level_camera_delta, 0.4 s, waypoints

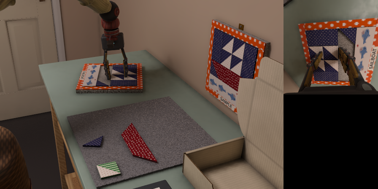R -108 611 1379, 9 100 0, -100 9 -1, 62. Base. Camera 653, 0 46 89, 100 0 0

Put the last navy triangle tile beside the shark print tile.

R497459470515506492500
